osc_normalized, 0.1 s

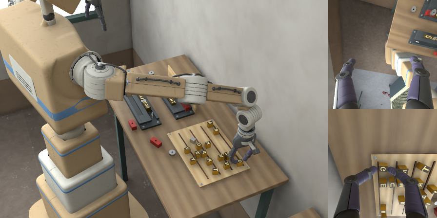R 435 -556 31, 0 0 -100, -95 30 0, 24, tips 0 -21 146, 0 20 146. L 347 298 276, 0 0 -100, 0 -100 0, 126, tips 0 75 146, 0 -74 147. Base. Camera -432 -1168 1239, 46 57 -68, 78 -63 0

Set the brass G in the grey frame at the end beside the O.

[-0.008, 0.002, 0.006, 0.000, 0.000, 0.000, 0.61, 0.000, 0.000, 0.000, 0.000, 0.000, 0.000, 0.000, 0.000, 0.000, 0.000, 0.000, 0.000, -1.00, 0.000, 0.000, 0.000, 0.000, 0.000, 0.000, 0.000, 0.000, 0.000]
